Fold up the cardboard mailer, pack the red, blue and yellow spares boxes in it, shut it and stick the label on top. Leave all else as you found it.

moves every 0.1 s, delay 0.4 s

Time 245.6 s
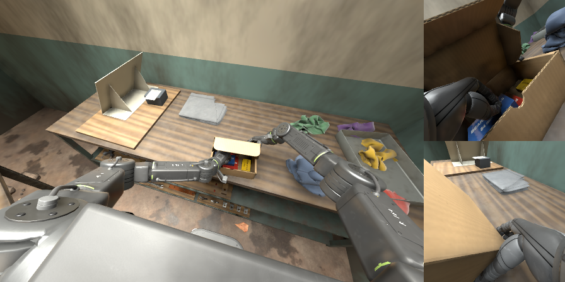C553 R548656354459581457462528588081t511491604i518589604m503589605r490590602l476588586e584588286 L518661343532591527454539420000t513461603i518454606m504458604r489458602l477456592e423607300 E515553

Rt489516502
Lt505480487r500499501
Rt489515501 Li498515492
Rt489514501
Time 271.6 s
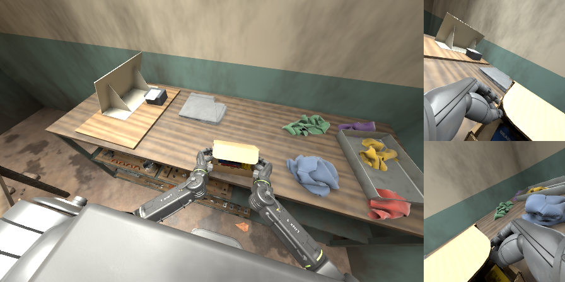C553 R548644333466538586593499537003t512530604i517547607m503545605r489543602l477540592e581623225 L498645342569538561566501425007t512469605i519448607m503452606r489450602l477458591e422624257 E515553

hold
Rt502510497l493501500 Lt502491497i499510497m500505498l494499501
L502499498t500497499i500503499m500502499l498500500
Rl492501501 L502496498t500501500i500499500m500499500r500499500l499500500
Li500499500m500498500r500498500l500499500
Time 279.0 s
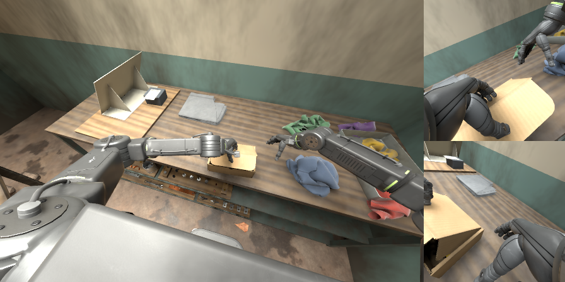C553 R567637343469593482489515598081t512489603i518589604m504589605r489590603l476588586e613575262 L521633334534594490470500405055t512495604i518427605m503427605r489427602l477425591e422593310 E515553

R465523519494495516500
R465528514495499515500
R467530508497501512500
R475526499 Lm500501500
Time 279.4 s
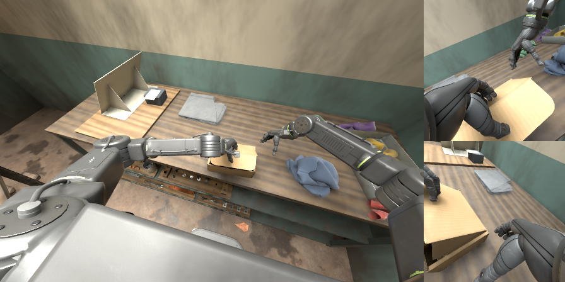C553 R561641351475590463466527590081t512489603i518589604m504589605r489590603l476588586e598579278 L521633334534594490470500405055t512495604i518427605m503426605r489427602l477425591e422593310 E515553

R483519492500501503500
R491515490
R497513492
R499510496
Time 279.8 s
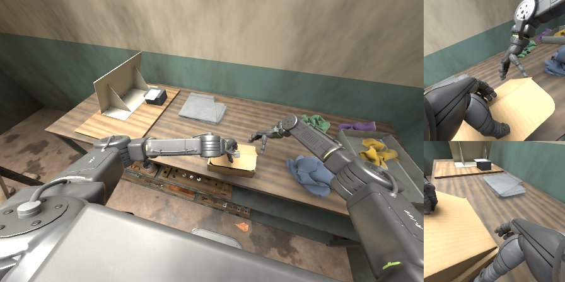C553 R551649355463582457459527587081t512489603i518589604m504589605r489590603l476588586e586585283 L521633334534594490470500405055t512495604i518427605m503426605r489427602l477425591e422593309 E515553

hold
Lm501502499
R500501497i500498501
R500501497t499503501
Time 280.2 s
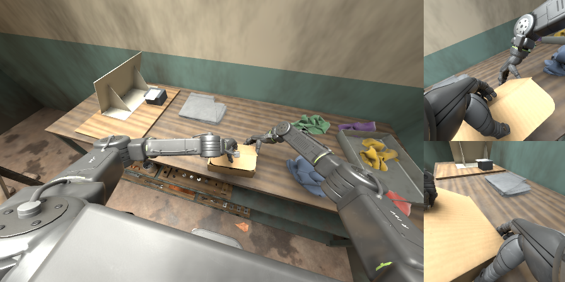C553 R546655353460581458459526588081t512489603i518590604m504589605r489590603l476588586e584589283 L521633334534594490470500405055t512495604i518427605m503426605r489427602l477425591e422593309 E515553

Rt499504501 Lm500501500
R500503498 L500499499502500500500
R499506498t498505502 L499500498505501500500
R498508498 L499501497510503500500m499501500
R498507498 L499503496515504500500m499500500
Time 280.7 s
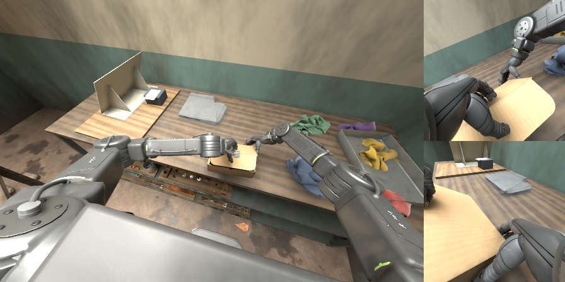C553 R546656353460581457459526587081t514487602i517590604m504589605r489590603l476588586e583589283 L521633334534594490470500405055t512495604i518427605m504427605r489427602l477425591e422593309 E515553

R498507498t496509503i501498501 L499505495519504499500
Rt495510503 L498506496521504499500m500499500
Rt494512504 L498508497521503498500
Rt493514504 L499510500521502496500e495514486
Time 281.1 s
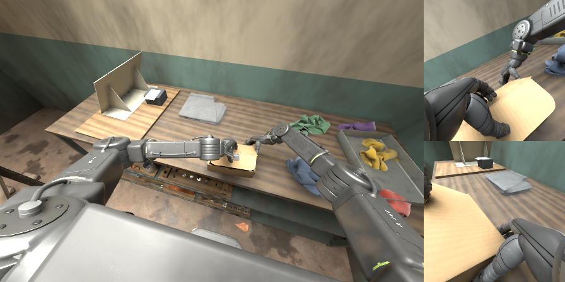C553 R546657354460581457459527587081t515484601i517589604m504589605r489590603l476588586e581590284 L520633334533594498468510406054t513495605i518427605m503428605r489427602l477425591e422595308 E515553

Rt493515504 L500513504518501495500
Rt493516504i500499500 L501516510513500496500
Rt492517504 L501517515505497498500t499499500
Rt492517504 L502514519496493501500
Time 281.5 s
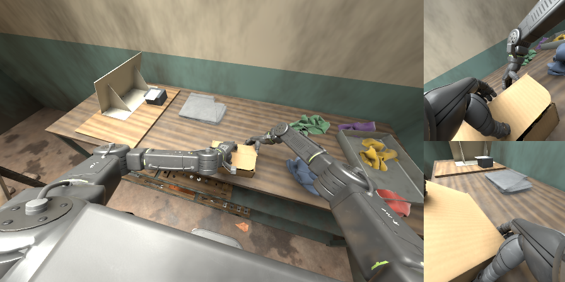C553 R546658354461581456459527587081t516483601i518589604m504589605r489590603l476588586e580590285 L520635334535592517465530411055t513495605i518427605m503427605r489427602l477425591e420598305 E515553

Rt491518504i500499500 L502513517490492503500t498498500
Rt491519504 L501514511489492504500
Rt491520504 L500516502491494504500
Rt490522504 L498517493494497503500t498496500
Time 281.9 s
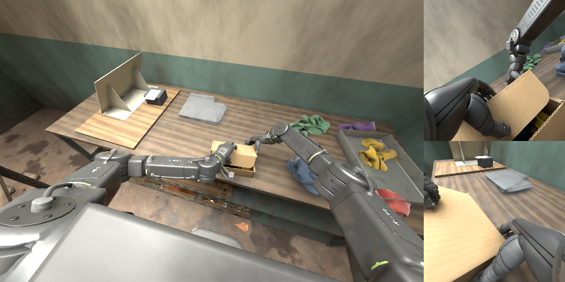C553 R546657354461581456459528587081t515485602i518589604m504589605r489590603l476588586e580590285 L521640338538588529467542415056t514496604i518427605m503427605r489427602l477425591e420602302 E515553

L498515489496499502500t498494500m500501501e502503498
Rt490523504 Lt500494500i500502500l499504500
Rt489524504 Lt501490500i500505500m500506500l499505500
Ri501500500 Lm500506500r500501500
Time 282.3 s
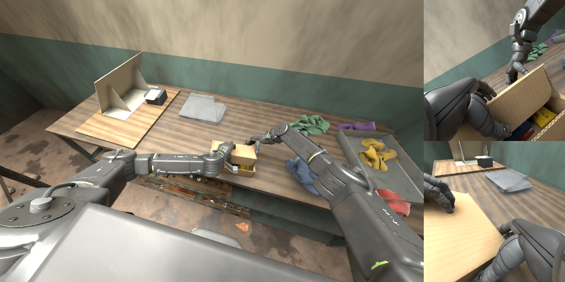C553 R546657354461581456459528587081t515485602i518588604m504589605r489590603l476588586e580590285 L520645340532592521473530408060t513498604i518427605m504425605r490426602l477425591e425603303 E515553

Ll500501500
Rt488524504
L500502498
L499502496
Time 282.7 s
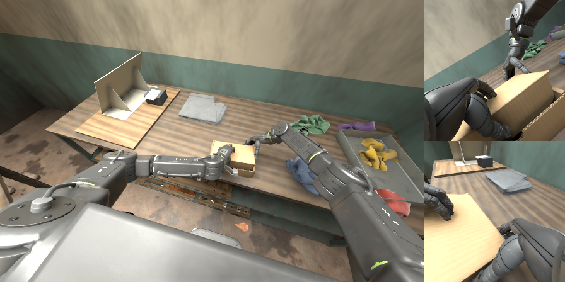C553 R546657354461581456460528587081t515485602i517588604m504589605r489590603l476588586e580590285 L520648339531593520473529408060t512497604i518427605m504422605r490424602l477430591e425603303 E515553

Rt487523504 L499502494
Rt487524504 L499502492r500503500
L499502491t500493500
Rt488525504 L499502491
Rt488526504i500500499 L498502491
L498502492498500500500t500494500
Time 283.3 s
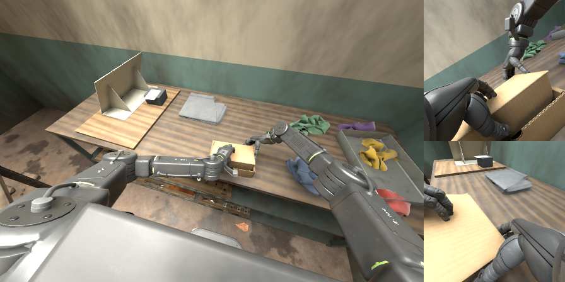C553 R546657354461581456460528587081t514485602i518589604m504589605r489590603l476588586e580589285 L520648338531593520473529408059t513496604i518427605m504421605r490423602l477430591e424604303 E515553

Rt487527503 L499502492495500501500
Rt487528503 L500503493491501502500t500500501m500504500
Ri501500499 L500504494489501503500t500505500i500498500m500505500r500502500l500497500
Rt489529503i501501499 L500505497488500503500t500506500i500496500l500495500
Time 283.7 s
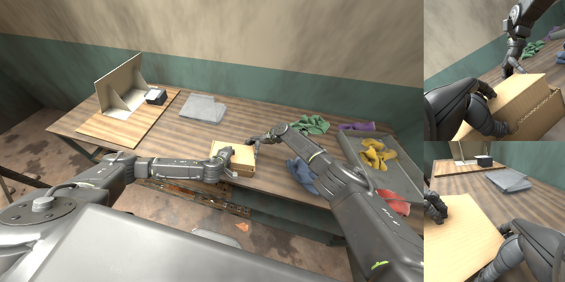C553 R546657354461581456460528587081t514486602i518589604m504589605r489590603l476588586e580589285 L519648335531593519473528408052t513491604i518430605m504423605r490425602l477430591e424604302 E515553

Rt499517502 L500505498489500503500
Rt501507501i500503498
Rt504502501i500504498
Rt508498501i500505497 Lr500499500
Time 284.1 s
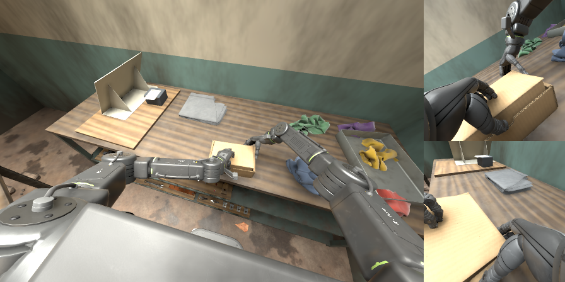C553 R546659354461581456459528587073t500503604i518588605m504589605r489590603l476588586e580590284 L519649333529595510472519406051t513491605i518430605m504426605r490426602l477428591e424603302 E515553

Rt510494501 Lm499504500
R499499499t511492501i500502499 L499499499500500500500
Rt512491500i500501500
Rt514491500
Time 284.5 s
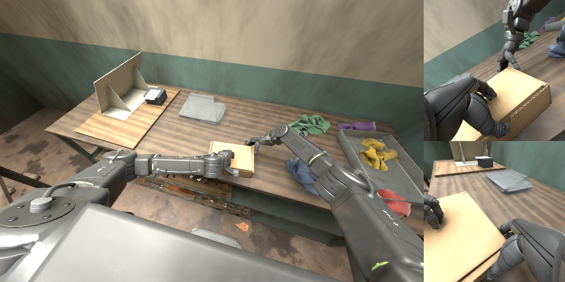C553 R546659354460581457459526588068t497508605i518588605m504589605r489590603l476588586e580591284 L519650332527596503472511405055t513494604i518427605m504426605r490427602l477425591e424603303 E515553

Rt513493499
Rt512494499 L500500500
Rt509496499 Lm501499500
Rt506498499 L500502499499500500500
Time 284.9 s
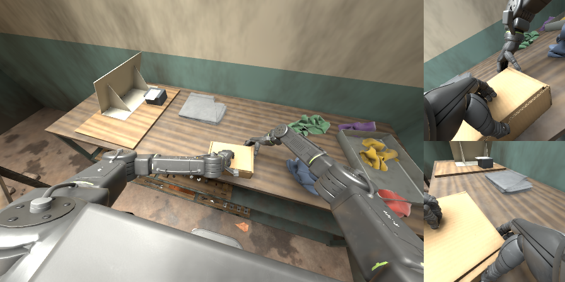C553 R546659353460581458459526588077t506499605i518588605m504589605r489590603l476588586e581591283 L519650332527596503472511405054t513494605i518427605m503429605r490426602l477425591e424603303 E515553

L500504499497500501500m501498500
Rt503501500 L500506499495500502500m500498500
Rt502501500 L501508499494500502500m500498501
L501508499494500502500m500498501
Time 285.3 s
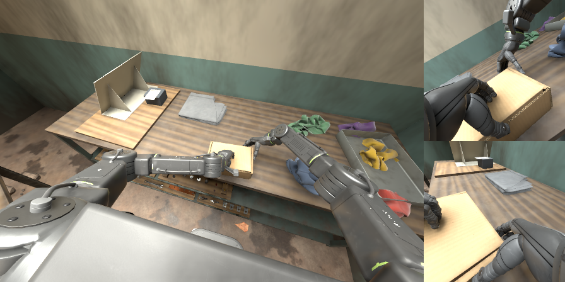C553 R546659353460581458459526588081t516490603i518590604m504589605r489590603l476588586e581591283 L519650332527596503472511405053t513494605i518427605m503430605r490426602l477425591e424603303 E515553

Rt501502500 L501507499494500502500m500498501r500501501
L500507499
Rt502503500 Lm500498501
Rt502503501 L500508499497501500500
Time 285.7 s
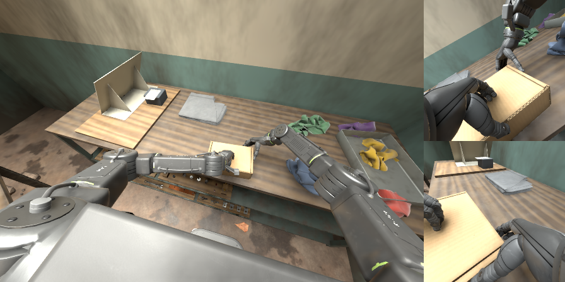C553 R546659354460581458459526588081t517489603i518590604m504589605r489590603l476588586e581591284 L519651332525597499472506404054t513494605i518427605m504428605r490426602l477425591e425603303 E515553

hold
Rt500503501
Rt500504500 Lr499501501
Lm499497502
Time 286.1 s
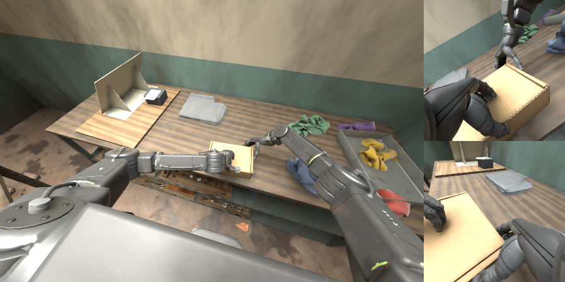C553 R546659354460581458459526588081t516490603i518590604m504589605r489590603l476588586e581591284 L519652333524597496472503404054t513494605i518427605m504428605r490426602l477425591e427602305 E515553

Rt499503500
Rt498502500 L500508498497500500500r499501502
Rt501502500 Lm500496502
Rt503501500
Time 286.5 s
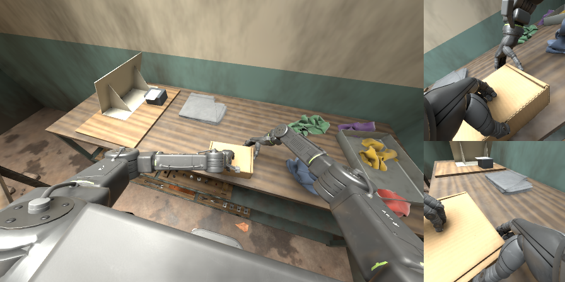C553 R546659354460581458459526588081t515490603i518590604m504589605r489590603l476588586e581591285 L519652333524597496472503404054t513494605i518427605m504428605r490426602l477425591e427602305 E515553

Rt503502501
Rt501502501 Lm500495501
Rt499502500
Rt503501500
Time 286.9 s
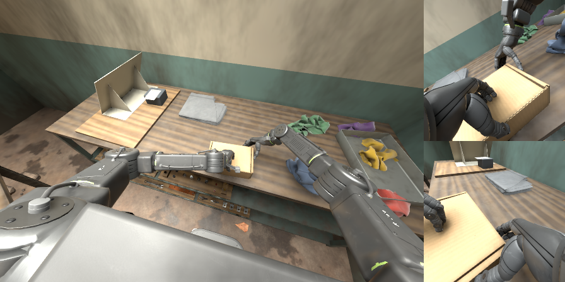C553 R546659354460581458459526588081t513492602i518590604m504589605r489590603l476588586e580591285 L519651333524597496472503404054t513494605i518427605m503428605r490426602l477425591e427602305 E515553

hold
Rt502501500 Lr499502501
Rt499502501
Rt503501501 Lm500494501
Rt503501501
Lr499502500
Rt499502500
R502495501t503501500 L499502499497500500500
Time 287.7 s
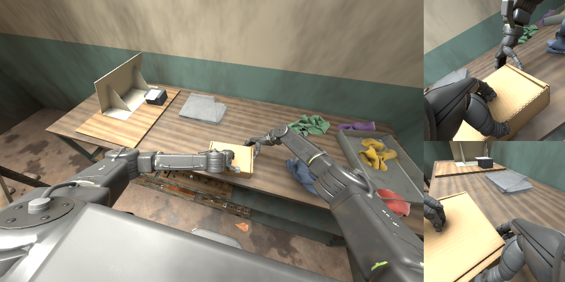C553 R546659354460581458459526588081t513492602i518590604m504589605r489590603l476588586e580591285 L519651333524597496472503404054t513494605i518427605m503428605r490426602l477425591e427602305 E515553

R505487503500499500500t502501500 L499492499499500500500
R510478503 L496479499500500499500
R513469500t500501500 L491466500501500498500r500501500e487486507
R516464494500500499500t498498501 L482459498502500496500m500503499r501499500e476481505
R519462489500501499500t495497500 L472459497502501494500m500504499
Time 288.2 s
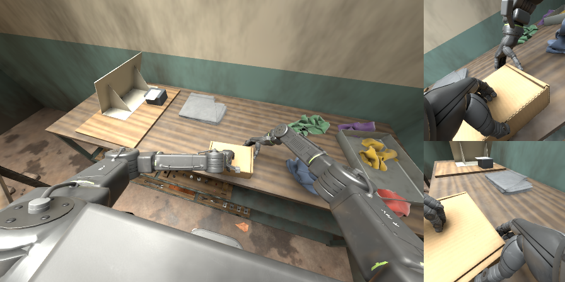C553 R546659354460581458459526588081t513492602i518590604m504589605r489590603l476588586e581590284 L519651332524597496472503404054t513494605i518427605m503427605r490426602l477425591e427602305 E515553

R521463487500502500500t497497500i500499500 L463462496503501492500m500504499
R522464486t500499500 L457466497503501491500
R519471488499502501500t502499500 L463473497502500492500
Rt501500500 L477484498501500495500
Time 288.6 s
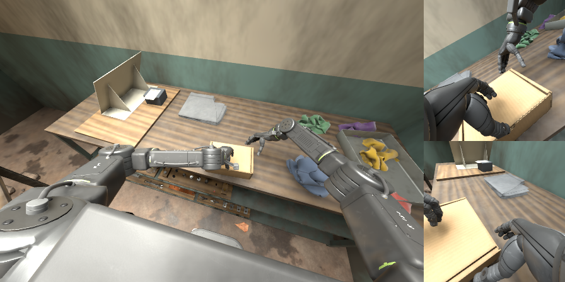C553 R550650354461582457459526587081t514492603i518590604m504589605r489590603l476588586e587587282 L516642332526597497472504404057t513494605i518427605m503423606r489428602l477425591e422599305 E515553

hold
hold
R500499499500500500500
R500499499
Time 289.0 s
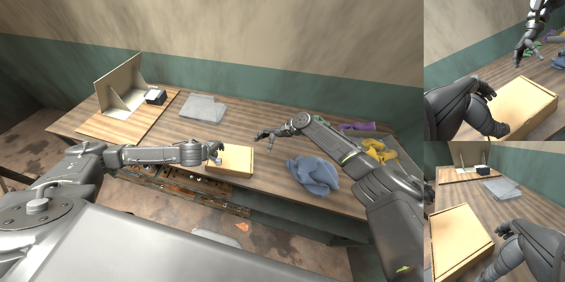C553 R557638350460582458461526588081t513490603i518589604m504589605r489590603l476588586e598582277 L504630331535594500472510404055t513494604i518427605m503427605r490427602l477425591e406591301 E515553

hold
hold
hold
hold
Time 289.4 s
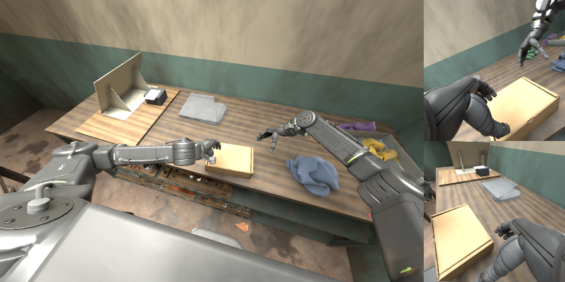C553 R558636350460581458461526588081t513490603i518589604m504589605r489590603l476588586e599581276 L502629331536593500472511405055t513494604i518427605m503427605r490427602l477425591e403590300 E515553

R500500498
hold
hold
R500499499
hold
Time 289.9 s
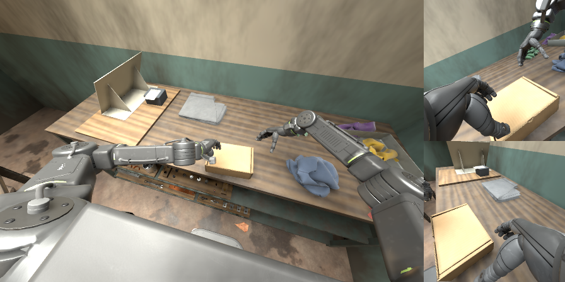C553 R559636350460581458461526588081t512490603i518589604m504589605r489590603l476588586e599581276 L502629331536593500472511405055t513494604i518427605m503427605r490427602l477425591e403590300 E515553

R500499499
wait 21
B500501500
B502506500
B506515499
L497500500 B511525498
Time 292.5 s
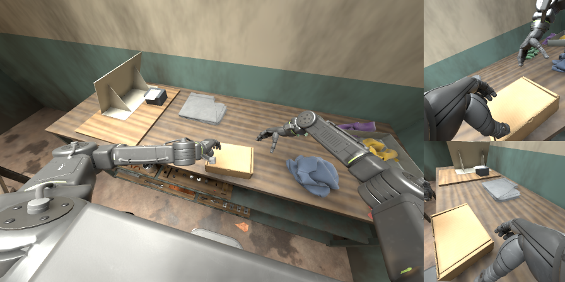C553 R559636350460581458461526588081t512490603i518589604m504589605r489590603l476588586e599581276 L502629331536593500472511405055t513494604i518427605m503427605r490427602l477425591e403590300 E515553

B515535498
B518544498
B521551497
B524555496
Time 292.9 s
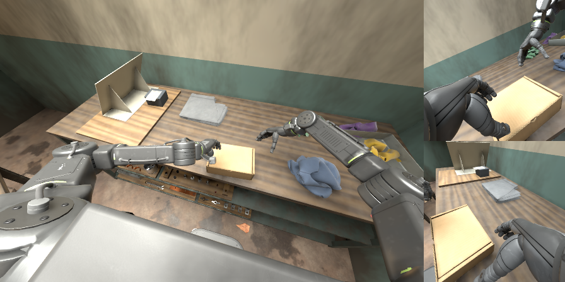C553 R558636350459581458461526588081t512490603i518589604m504589605r489590603l476588586e599581276 L501629332536593500472511405055t513494604i518427605m503427605r490427602l477425591e403590300 E515553

B525559496
B526561496
B526561496
B525559497
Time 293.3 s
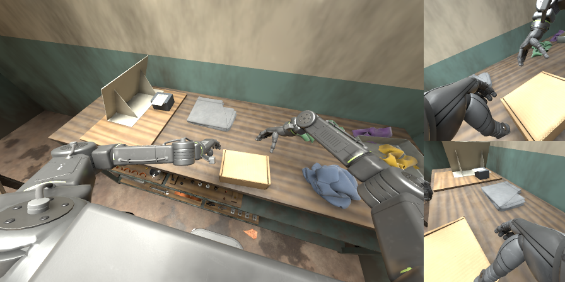C553 R559636350460581458461526588081t512490603i518589604m504589605r489590603l476588586e601581274 L501629331536593500472511404055t513494604i518427605m503427605r490427602l477425591e405589298 E515553

B523556497
B521551497
B518544497
B515536498
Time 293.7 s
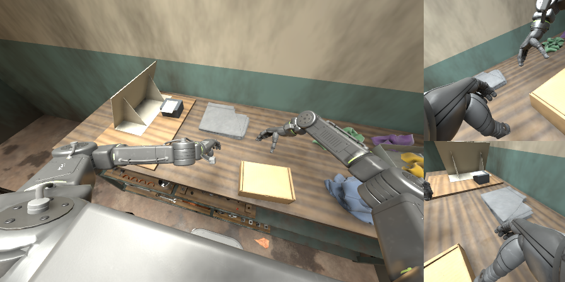C553 R559636349460581458461526588081t512490603i518589604m504589605r489590603l476588586e602581273 L502629331537593500472511405055t513494604i518427605m503427605r490427602l477425591e406590298 E515553

B512527498
B507517499
hold
hold
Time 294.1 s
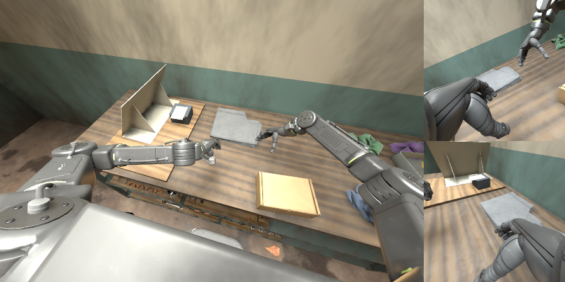C553 R559636349460581458461526588081t512490603i518589604m504589605r489590603l476588586e602581274 L502629330537593500472511404055t513494604i518427605m503427605r490427602l477425591e406590298 E515553

hold
hold
hold
hold
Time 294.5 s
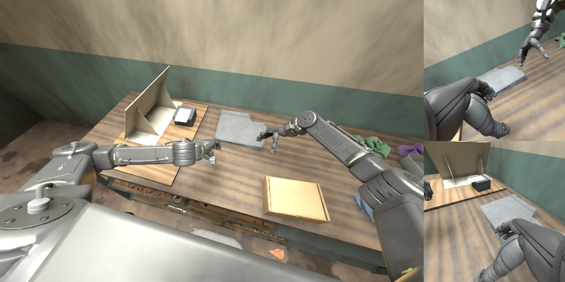C553 R559636349460581458461526588081t512490603i518589604m504589605r489590603l476588586e601581274 L502629330537593500472511405055t513494604i518427605m503427605r490427602l477425591e404590299 E515553

hold
hold
hold
hold
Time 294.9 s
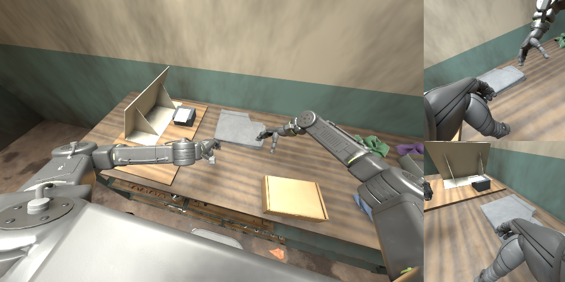C553 R559636350460581458461526588081t512490603i518589604m504589605r489590603l476588586e599581276 L502629331536593500472511404055t513494604i518427605m503427605r490427602l477425591e403590300 E515553

Lt500501500i500499500
Lt500505501i501494501m500497501r500508498l500503501
Lt500511500i501491501m501491501r500524489l502518500
Lt500513499i502487499m501486500r501536470l506539487
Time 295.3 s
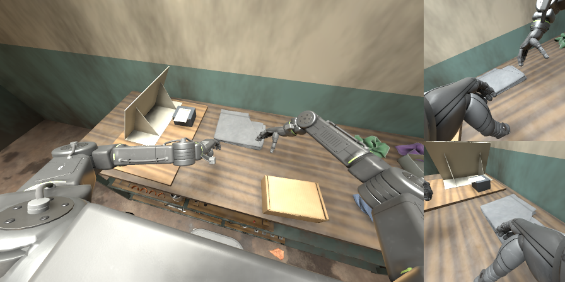C553 R559636350460581458461526588081t512490603i518589604m504589605r489590603l476588586e599581276 L502629331536593500472511405055t513494604i518427605m503427605r490427602l477425591e403590300 E515553

Lt500511498i501492499m502487499r502529459l506538467
Li501494498m501492499r501514466l501521461
Ll500504473
hold
